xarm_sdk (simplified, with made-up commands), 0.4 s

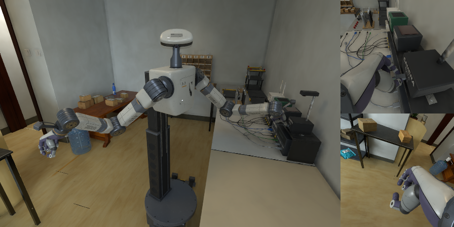R -193 -693 241, 5 -33 -94, -99 -13 0, 11, tips 17 28 106, 17 66 108, 7 43 74, -10 40 66, -21 39 59. L 663 416 201, 55 25 -79, 42 -91 0, 2, tips 14 -36 123, 15 -61 126, 6 -45 63, -10 -43 56, -22 -41 51. Base. Camera 637 -883 719, -54 75 -39, 81 58 -1
right.set_servo_cartesian([-193.1, -693.2, 241.2, -179.7, -19.4, -82.5])
right.set_gripper_position(100)
right.move_thumb(17.3, 28.1, 106.1)
right.move_index(17.3, 65.6, 108.1)
right.move_middle(6.6, 43.2, 73.9)
right.move_ring(-10.3, 40.4, 66.1)
right.move_little(-21.2, 39.3, 59.2)
left.set_servo_cartesian([662.6, 416.4, 200.6, -179.9, -37.6, 24.6])
left.set_gripper_position(15)
left.move_thumb(13.7, -36.1, 123.0)
left.move_index(15.4, -60.9, 125.7)
left.move_middle(6.3, -44.7, 62.6)
left.move_ring(-10.1, -43.1, 55.9)
left.move_little(-21.7, -41.4, 51.2)
base.move(0.0, 0.0, 0.0)

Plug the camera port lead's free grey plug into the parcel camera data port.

right.set_servo_cartesian([-190.4, -692.1, 242.6, -180.0, -19.4, -82.6])
right.set_gripper_position(103)
right.move_thumb(17.4, 27.7, 106.2)
right.move_index(17.6, 66.1, 108.3)
right.move_middle(6.6, 43.2, 74.0)
right.move_ring(-10.3, 40.5, 65.6)
right.move_little(-20.9, 39.3, 59.1)
left.set_servo_cartesian([671.0, 418.3, 194.7, -179.9, -37.6, 25.6])
left.set_gripper_position(0)
left.move_thumb(25.7, -68.3, 106.9)
left.move_index(23.4, -24.9, 106.7)
left.move_middle(6.1, -44.9, 63.4)
left.move_ring(-10.2, -43.4, 55.6)
left.move_little(-21.0, -40.5, 52.0)
base.move(-0.1, 0.2, 0.0)
